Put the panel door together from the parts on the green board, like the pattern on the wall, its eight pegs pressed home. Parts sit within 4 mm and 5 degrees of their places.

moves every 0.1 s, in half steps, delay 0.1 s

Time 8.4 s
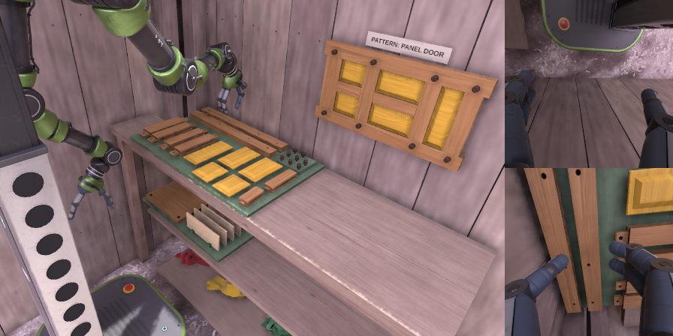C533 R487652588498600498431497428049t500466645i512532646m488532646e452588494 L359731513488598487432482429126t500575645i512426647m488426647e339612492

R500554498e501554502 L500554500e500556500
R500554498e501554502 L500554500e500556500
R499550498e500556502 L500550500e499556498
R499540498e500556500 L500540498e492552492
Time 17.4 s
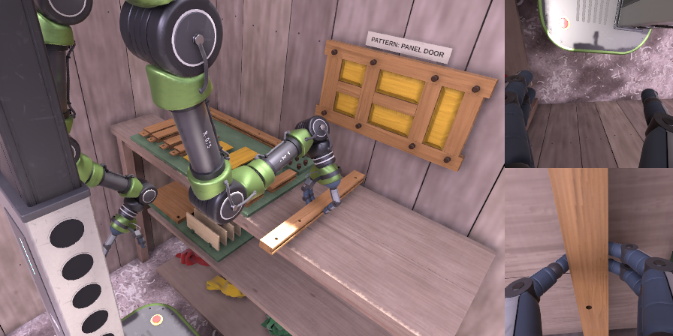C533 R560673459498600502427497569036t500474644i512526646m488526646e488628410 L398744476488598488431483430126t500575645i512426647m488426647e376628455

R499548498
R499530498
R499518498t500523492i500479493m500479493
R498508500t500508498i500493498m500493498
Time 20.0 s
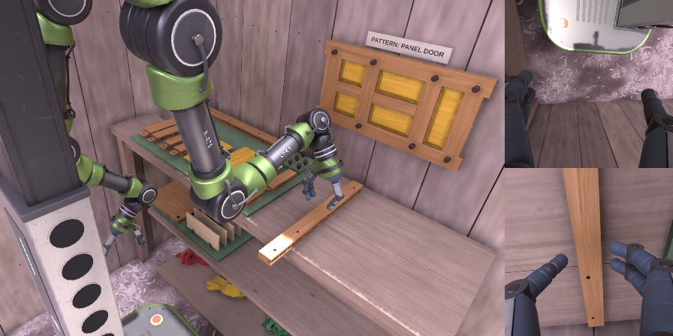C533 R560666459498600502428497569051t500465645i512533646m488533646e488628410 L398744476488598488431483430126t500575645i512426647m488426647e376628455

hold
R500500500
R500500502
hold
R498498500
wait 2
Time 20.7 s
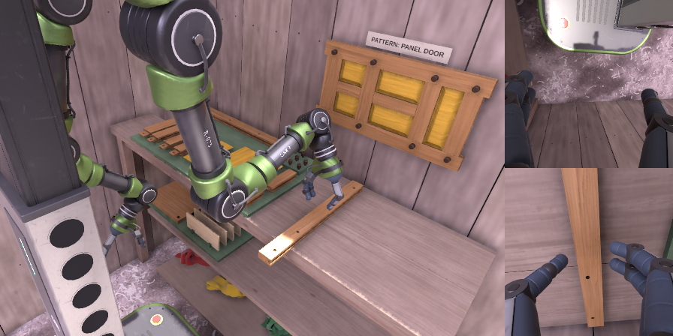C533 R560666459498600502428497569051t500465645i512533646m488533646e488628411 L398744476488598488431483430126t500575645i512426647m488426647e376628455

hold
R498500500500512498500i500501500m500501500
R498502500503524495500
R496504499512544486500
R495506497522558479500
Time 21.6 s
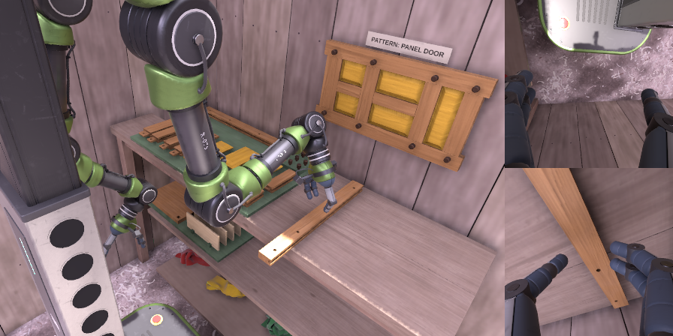C533 R560667459514598514459493591051t500465645i512534646m488533646e485629407 L398744476488598488431483430126t500575645i512426647m488426647e376628455

R495508497544574482500
R497506497545574484500
R497502495545574492500
R497500495546572499500
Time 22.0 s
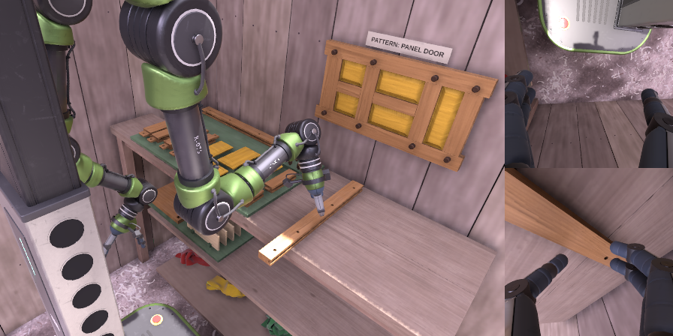C533 R560669459534590526497473596051t500465645i512534646m488533646e480630402 L398744476488598488431482430126t500575645i512426647m488426647e376628455

R497500495547570503500
R497500497546566505500
R497500497543562510500
R499498498541558516500
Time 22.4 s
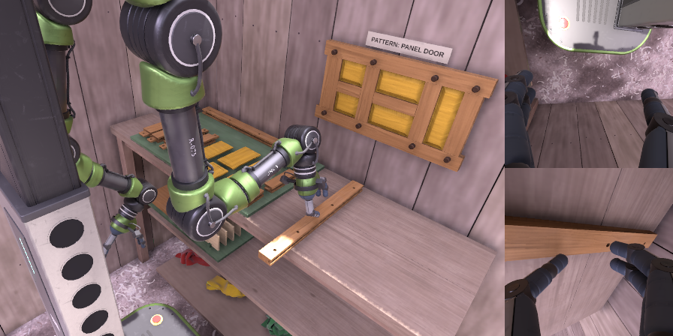C533 R559669459544584532528453584051t500465645i512534646m488533646e477630398 L398744476488598488431483430126t500575645i512426647m488426647e376628455

R499500498538554520500
R499498498536554523500
R498498500535552525500
R498498500533554526500
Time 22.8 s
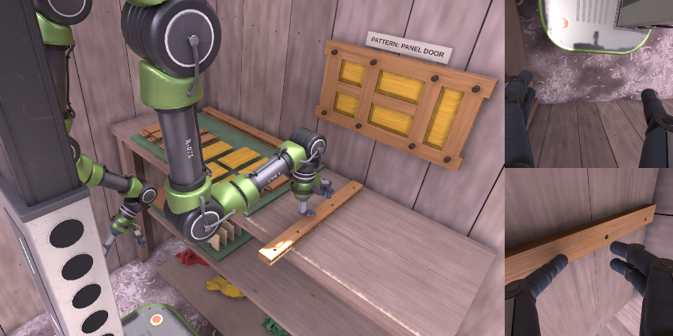C533 R559669459549580535559440554051t500465645i512534646m488533646e476631397 L398744476488598488431483430126t500575645i512426647m488426647e376628455

R500498500530554530500
R500498500527556533500
R500498500524558537500
R500498500521562540500
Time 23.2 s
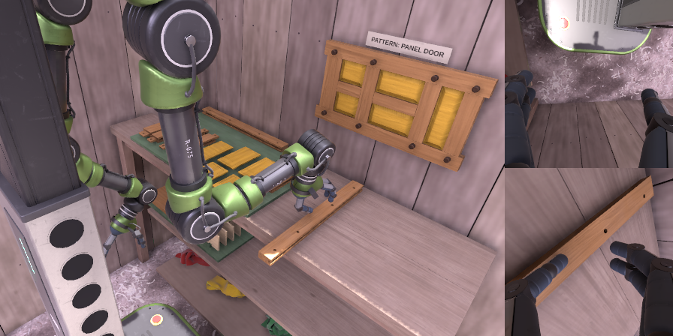C533 R559669459547581535580444522051t500465645i512534646m488533646e477630397 L398744476488598488431483430126t500575645i512426647m488426647e376628455

R500498500519566542500
R500498500517570541500
R500498500512572542500
R500498500506572545500
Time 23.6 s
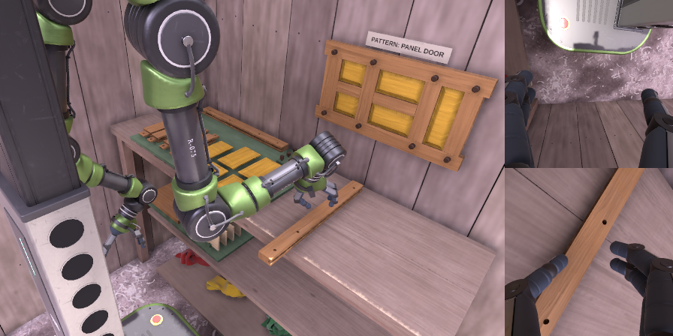C533 R560669459539587529592463486051t500465645i512534646m488533646e480630399 L398744476488598488431483430126t500575645i512426647m488426647e376628455

R500496502501574546500
R500496502495572546500
R501496502487564546500
R502498500481550543500
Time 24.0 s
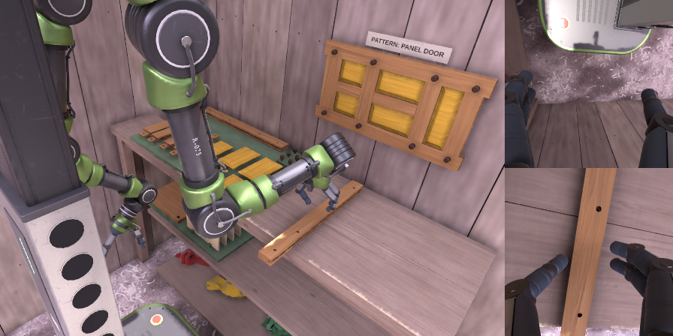C533 R559669459528594518586483453051t500465645i512534646m488533646e485629401 L398744476488598488431483430126t500575645i512426647m488426647e376628455

R502496500484532531500
hold
hold
hold
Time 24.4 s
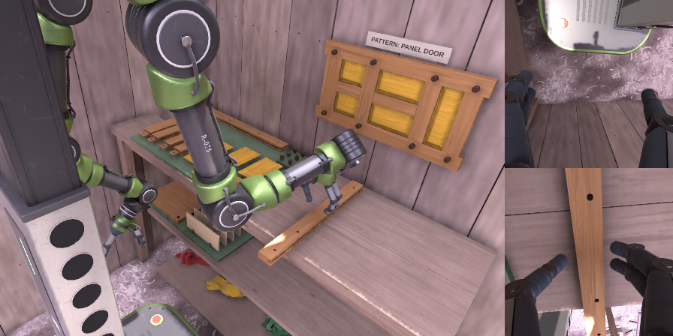C533 R560669459510599505573496432051t500465645i512534646m488534646e492628405 L398744476488598488431482430126t500575645i512426647m488426647e376628455

hold
R498500500500500500500
R500506500498500501500
R502516500495500505500
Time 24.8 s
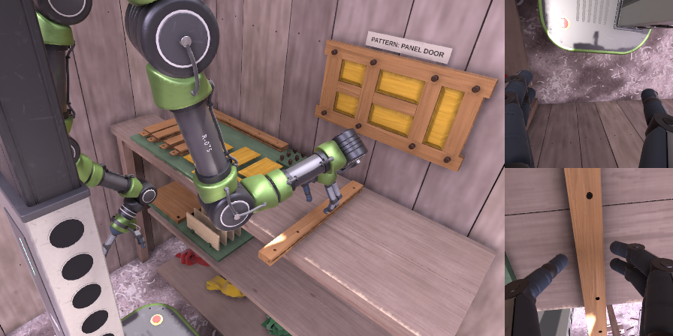C533 R559669459509600504572496431051t500465645i512534646m488534646e492628405 L398744476488598488431483430126t500575645i512426647m488426647e376628455

R504528501492500508500
R504542501491500512500
R504548501491500510500
R502548500
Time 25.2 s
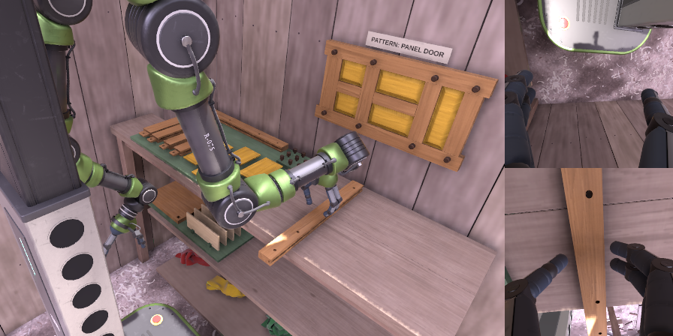C533 R560673459505600500572497431051t500465645i512534646m488534646e495627406 L398744476488598488431483430126t500575645i512426647m488426647e376628455

R500540498
R499530498
R499520498
R498512500
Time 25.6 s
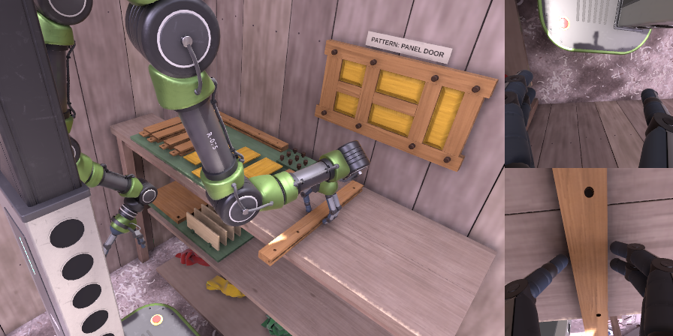C533 R560680459502600498572497431051t500465645i512534646m488534646e497626407 L398744476488598488431483430126t500575645i512426647m488426647e376628455

hold
hold
hold
Rt500504500i500496500m500496500
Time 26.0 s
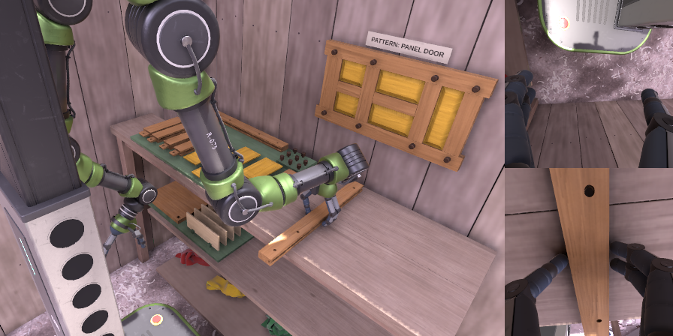C533 R560682459502600498572497431051t500465645i512534646m488534646e496626407 L398744476488598488431483430126t500575645i512426647m488426647e376628455

Rt500512500i500488500m500488500
hold
Rt500508498i500495499m500495499
Rt500519493i500487496m500487496
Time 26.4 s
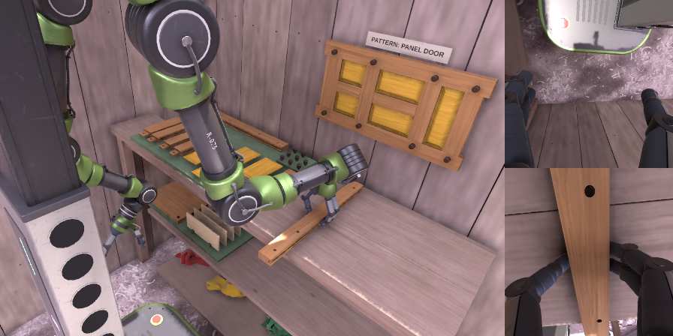C533 R560681460502600498572497431039t500472646i512527647m488527647e496626407 L398744476488598488431483430126t500575645i512426647m488426647e376628455

Rt500531486i500477492m500478492
Rt500532485i500475491m500475491
Rt500533485i500472490m500472490
Rt500532485
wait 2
R499488498
R499476498
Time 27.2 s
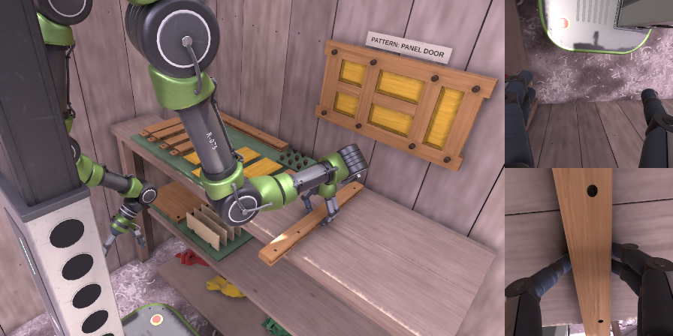C533 R560682460502600498572497431035t500475644i512527646m488527646e496626407 L398744476488598488431483430126t500575645i512426647m488426647e376628455

R498452500497502495500
R498432500492502492500
R498416500488508489500
R500416498490516489500
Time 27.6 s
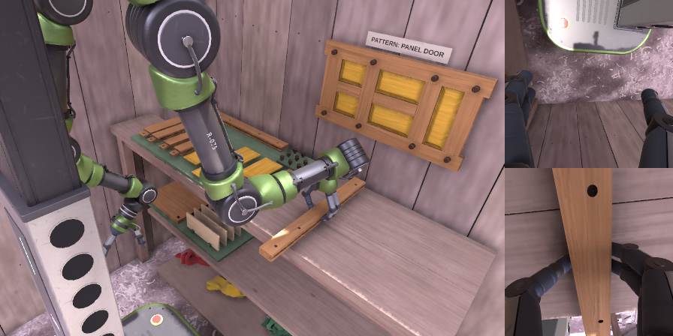C533 R561678459503600497572496431035t500475644i512527646m488527646e496626407 L398744476488598488431482430126t500575645i512426647m488426647e376628455

R506432493504530501500
R511454488520540517500
R514474483538548528500
R517486481552550533500
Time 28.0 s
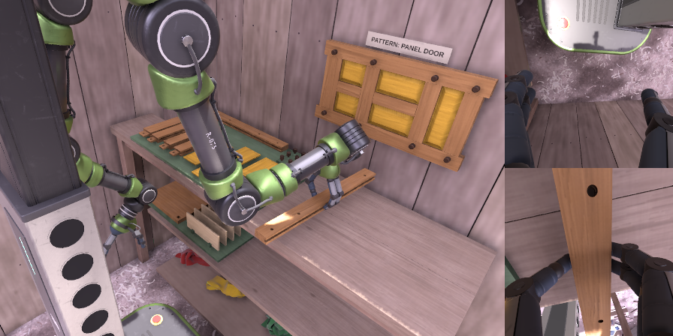C533 R561665459504600496562494422035t500475644i512527646m488527646e496626407 L398744476488598488431482430126t500575645i512426647m488426647e376628455

R515494479555556530500
R515496479550562523500
R520498484524568510500
R532496494496572499500t500531486
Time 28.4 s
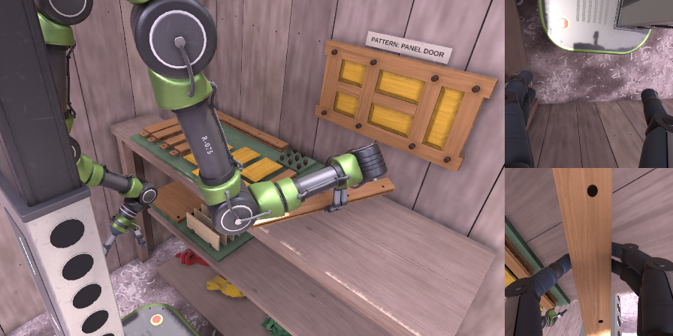C533 R564664457490596524535526410035t500475644i512527646m488527646e494628401 L398744476488598488431483430126t500575645i512426647m488426647e376628455

R555496509470574497500
R582496526459574498500
R611494542454572501500
R631494553455572506500
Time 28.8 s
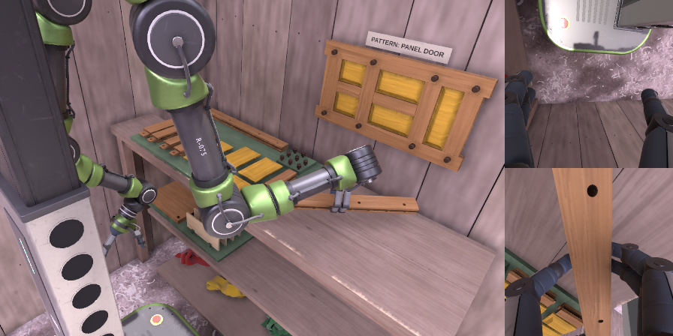C533 R572664457499598519496518402035t500475644i512527646m488527646e492628401 L398744476488598488431483430126t500575645i512426647m488426647e376628455

R646492558466572506500
R650494559481574504500
R641500555492570500500
R624510547497562497500
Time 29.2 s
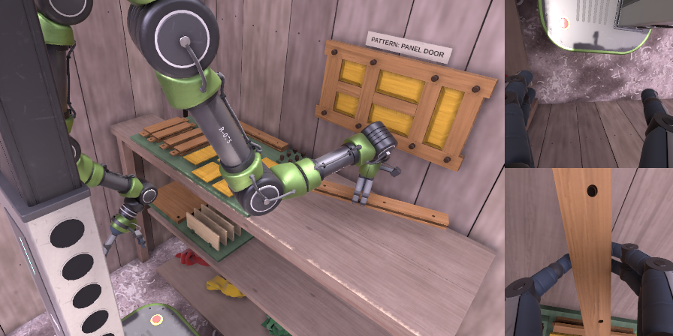C533 R594664465497600499457498410035t500475644i512527646m488527646e511620412 L398744476488598488431482430126t500575645i512426647m488426647e376628455

R594530535499546498500
R564550524499530498500
R534566512500516498500
R513570505
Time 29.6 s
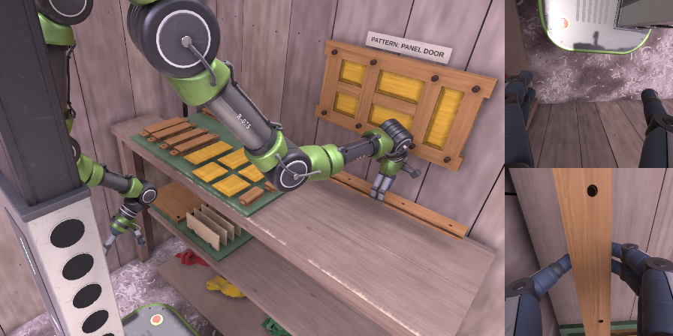C533 R610667471497600498434496425035t500475644i512527646m488527646e524610420 L398744476488598488431482430126t500575645i512426647m488426647e376628455

R502562500
R496548499
R496530499
R496518499t500524491i500478493m500478493
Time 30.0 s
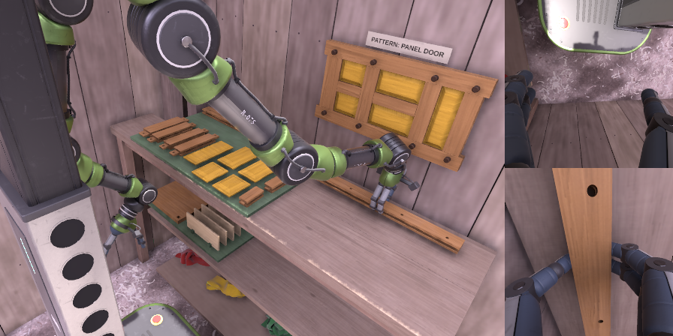C533 R614679472497600498431497428035t500475644i512527646m488527646e527607422 L398744476488598488431483430126t500575645i512426647m488426647e376628454

Rt500508498i500492498m500492498
Rt500499500i500501500m500501500
Rt500498500i500502500m500502500
Rt500498500i500503500m500503500
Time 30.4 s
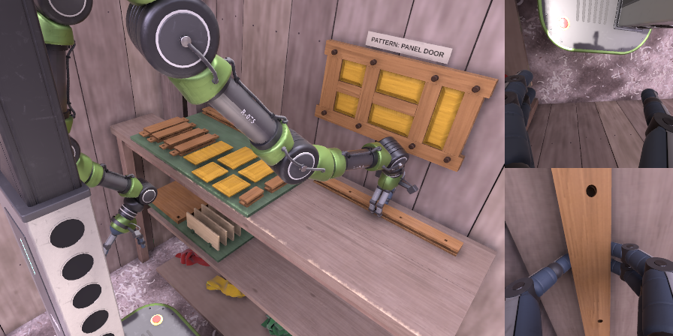C533 R613682472498600498431497428038t500473645i512528646m488527646e527607422 L398744476488598488431483430126t500575645i512426647m488426647e376628455

Rt500497500i500504500m500504500
Rt500495500i500505500m500505500
Rt500494500
Rt500494501i500502500m500502500
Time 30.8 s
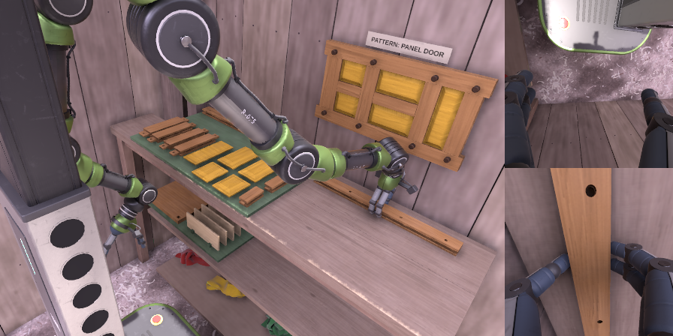C533 R613682472498600498431497428045t500470645i512532646m488532646e527607422 L398744476488598488431483430126t500575645i512426647m488426647e376628455

Rt500495501
R500498500t500496501
R500492500
R498482500
R498464500
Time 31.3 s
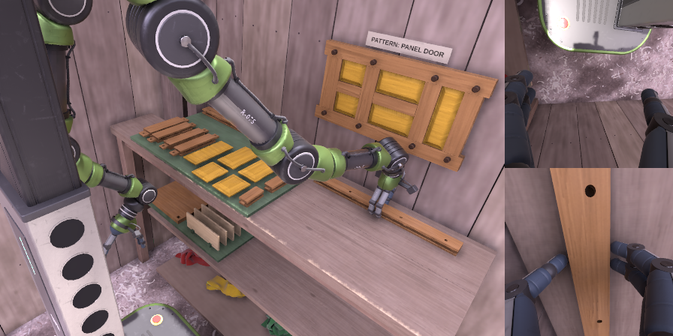C533 R613682472498600499431497428052t500465645i512533646m488533646e527607422 L398744476488598488431483430126t500575645i512426647m488426647e376628455

R498448500t500502500
R499434498
R499428498
R499438498
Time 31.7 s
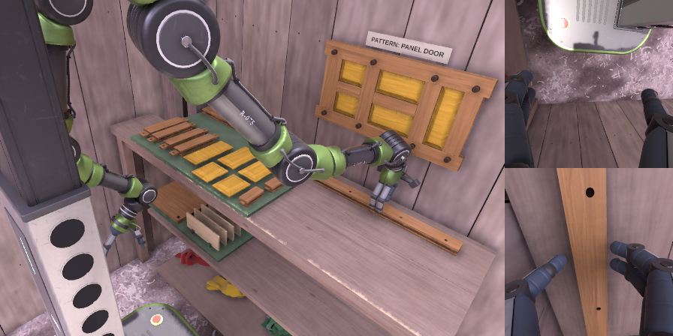C533 R614675472498600499431497428053t500464646i512533646m488533646e526608421 L398744476488598488431482430126t500575645i512426647m488426647e376628455

R498452500
R496470499
hold
hold
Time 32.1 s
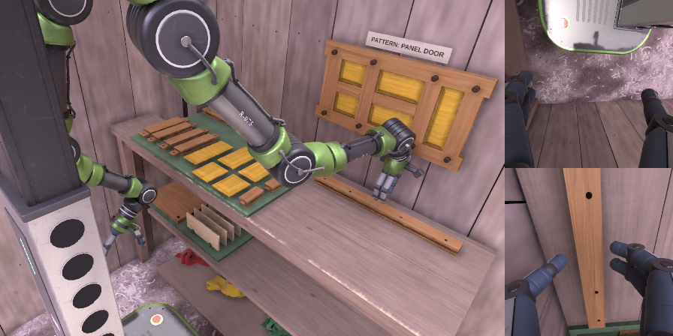C533 R614667472498600499431497428052t500465646i512533646m488533646e525609421 L398744476488598488431483430126t500575645i512426647m488426647e376628455

R498496500
hold
hold
R482498506500496500500t500503499i500498500m500498500
R459498515500490500500t500509498i500494499m500494499
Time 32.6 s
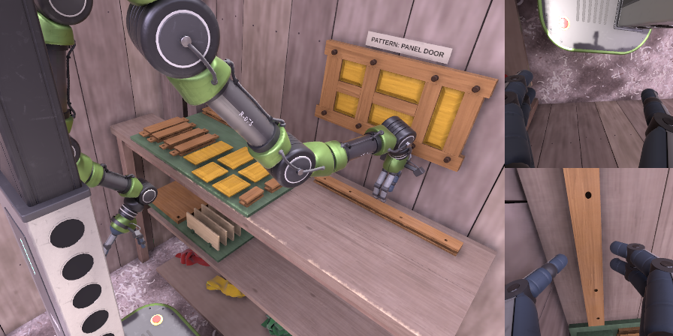C533 R613666472498600498431497428052t500465646i512533646m488533646e525609421 L398744476488598488431483430126t500575645i512426647m488426647e376628455

R423498529500480500500t500504499i500497500m500497500
R391498541500472498500t500499501i500501501m500501501
R364498549500464498500t500496501
R348498556500460500500
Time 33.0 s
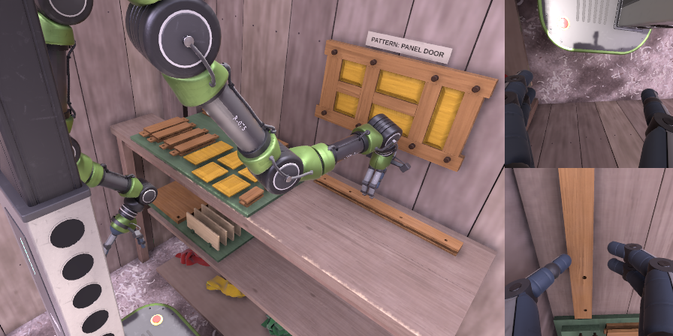C533 R604666476498600498437497422044t500470645i512531646m488530646e519613421 L398744476488598488431482430126t500575645i512426647m488426647e376628455

R342498556500458500500
R340498558500458502500
R340498558500458500500
R339498560500458500500
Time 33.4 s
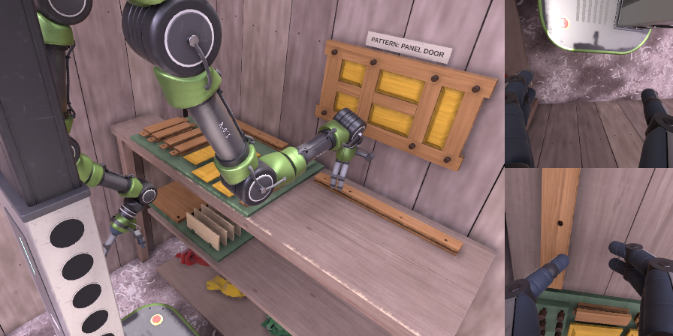C533 R577666486499600498459498409048t500467645i512532647m488532647e504621419 L398744476488598488431483430126t500575645i512426647m488426647e376628455

R339498560500458500500
R339498560500458502500
R339498560500458502500
R341498560500458502500
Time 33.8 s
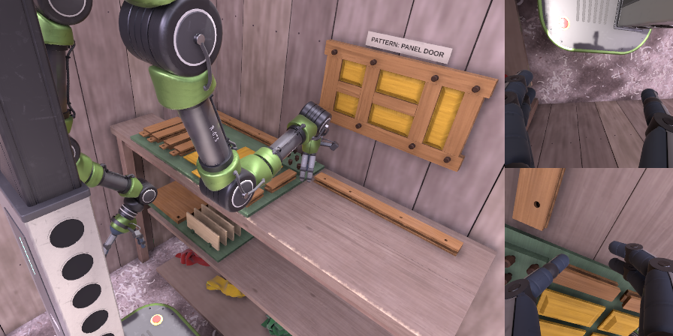C533 R551666496500600497481497402048t500467645i512532647m488532647e493625417 L398744476488598488431483430126t500575645i512426647m488426647e376628455

R344498565500458500500
R349498572502458500500
R353498581501458502500
R357498589501458502500
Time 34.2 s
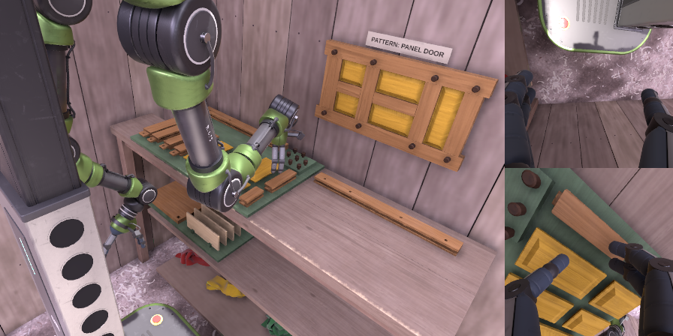C533 R527666507501600497504497400049t500467645i512532647m488532647e486627417 L398744476488598488431483430126t500575645i512426647m488426647e376628455

R358498593500458502500
R359498595500458500500
R359498597502458500500
R361500596502458500500
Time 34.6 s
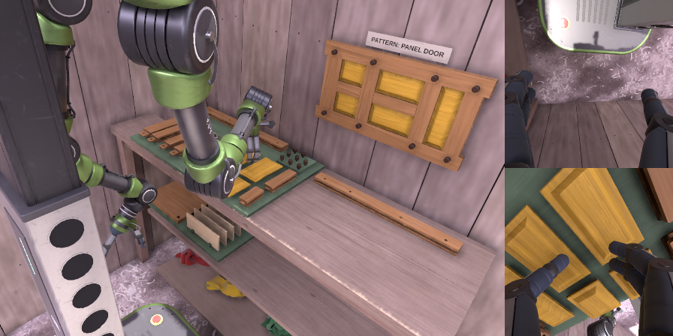C533 R504666523502600497527497404049t500467645i512532647m488532647e482625425 L398744476488598488431482430126t500575645i512426647m488426647e376628455

R361498596501460502500
R361498596501460502500
R359498595501460502500
R361498596502458500500
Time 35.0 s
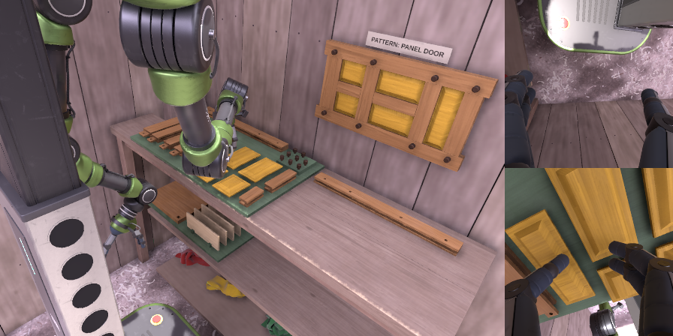C533 R482666539502600498548497413049t500467645i512532647m488532647e479619438 L398744476488598488431483430126t500575645i512426647m488426647e376628455

R365498591502460500500
R374496585502462500500
R397496568502470500500
R424496549502478500500
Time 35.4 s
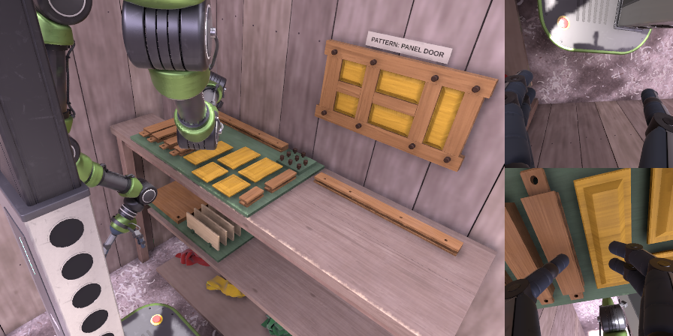C533 R461666554502600498566497425049t500467645i512532647m488532647e472609453 L398744476488598488431483430126t500575645i512426647m488426647e376628455

R456496528
hold
R494498501500498502500
hold
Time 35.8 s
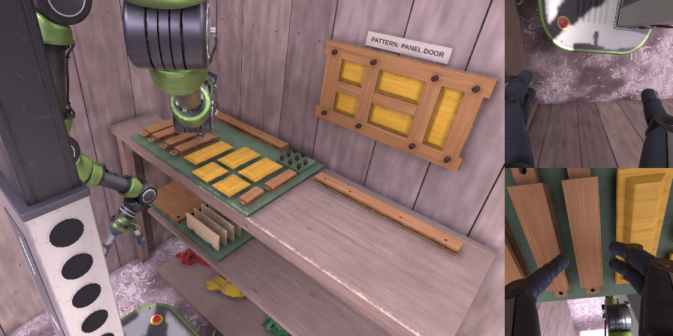C533 R454666559503600499572497430049t500467645i512532647m488532647e469602461 L398744476488598488431483430126t500575645i512426647m488426647e376628455

hold
R500498498
hold
R500506498
R500520498
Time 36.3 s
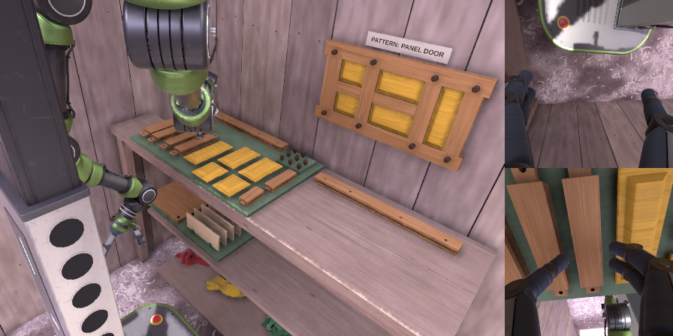C533 R454666559502600498572497430049t500467645i512532647m488532647e469601462 L398744476488598488431483430126t500575645i512426647m488426647e376628455

R502536499
R502548500500498500500
R502548499
R500542498
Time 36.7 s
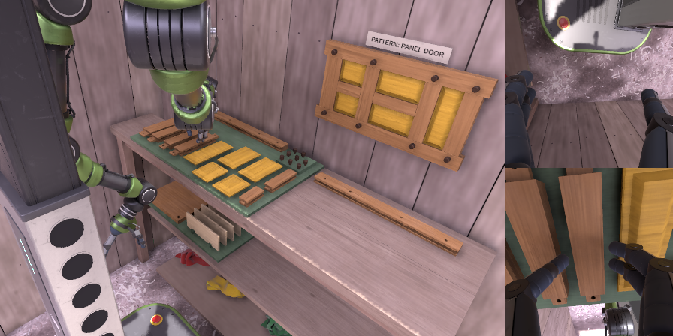C533 R454672560502600498572497431049t500467645i512532647m488532647e469600463 L398744476488598488431483430126t500575645i512426647m488426647e376628455

R500532498
R500524498
R501518496
hold
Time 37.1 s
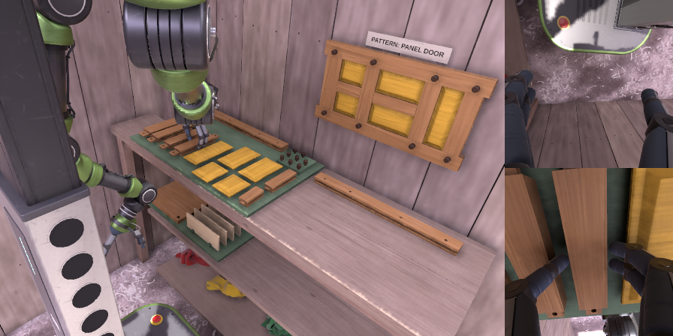C533 R454677560502600498572497431048t500467645i512532647m488532647e469598465 L398744476488598488431483430126t500575645i512426647m488426647e376628455

hold
hold
R499498498t500504500i500495499m500495499
Rt500511500i500489499
Rt500510500i500495500m500495500
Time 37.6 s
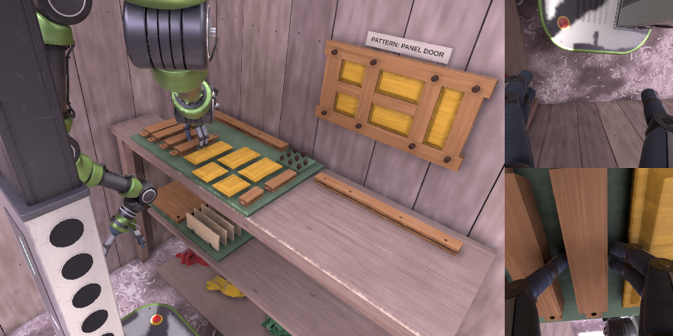C533 R454678560502600498572497431047t500468645i512531647m488531647e469597465 L398744476488598488431483430126t500575645i512426647m488426647e376628455

Rt500499500i500501500m500496500
Rt500502499i500497499m500498500
Rt500507498i500492498m500494499
Rt500513497i500489498m500492498
Rt500513497m500491498
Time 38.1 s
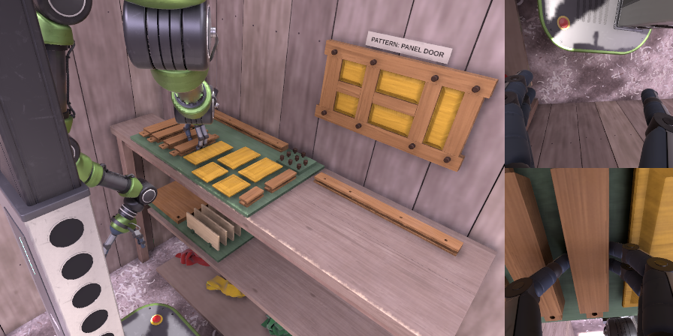C533 R454678560502600498572497431038t500472645i512527646m488528647e469597466 L398744476488598488431483430126t500575645i512426647m488426647e376628455

Ri500489498
hold
hold
Ri500489497
hold
R501496496
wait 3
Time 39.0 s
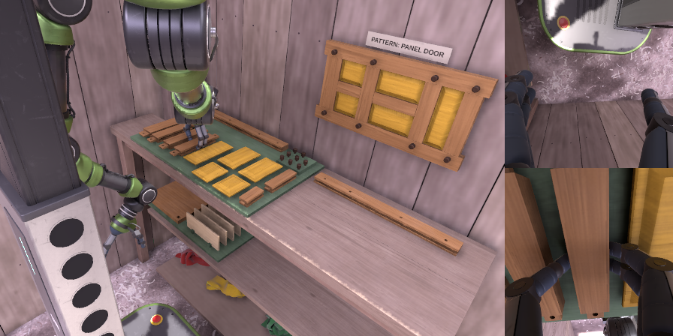C533 R454678560502600498572497431037t500473645i512527647m488527647e469597465 L398744476488598488431483430126t500575645i512426647m488426647e376628455

R501486496
R501472496
R506452491502496500500
R514436485502492500500
R538430470500480500500
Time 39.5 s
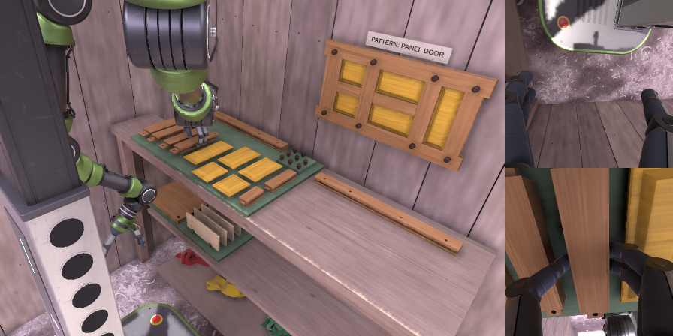C533 R454675559502600498573497431037t500473645i512527647m488527647e469599464 L398744476488598488431482430126t500575645i512426647m488426647e376628455

R565436454500466500500
R599452440500450500500
R626470430500440500500
R646484426500434502500
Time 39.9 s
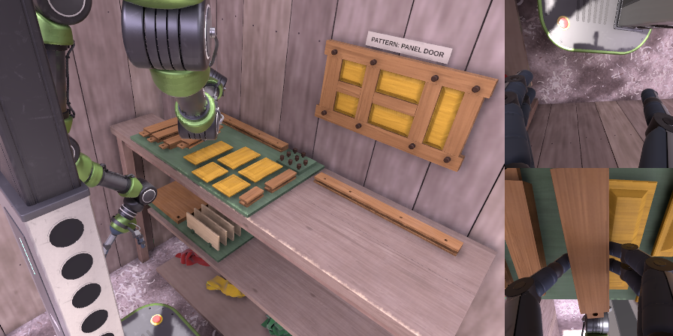C533 R463665554502600499582498444037t500473645i512527647m488527647e473606458 L398744476488598488431483430126t500575645i512426647m488426647e376628455

R654492426500432502500
R653496428497432489500
R647498429494432472500
R633500434495438452500
